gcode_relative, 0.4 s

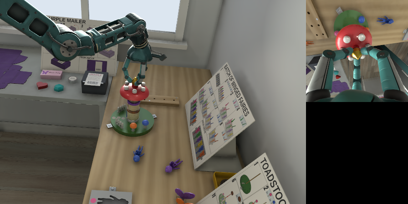R 601 -87 221, -17 0 -99, -98 -8 17, 21, tips 0 -20 151, 16 9 151, -15 9 152. Base. Camera -110 -695 785, 66 47 -58, 63 -77 10

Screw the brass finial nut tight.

G91 G1 X0.9 Y-0.2 Z1.9 A-0.5 B0.1 C5.1 S9.4
M100 (thumb) 0.0 -26.1 13.9
M100 (index) 30.1 17.3 22.0
M100 (middle) -30.8 17.6 22.8
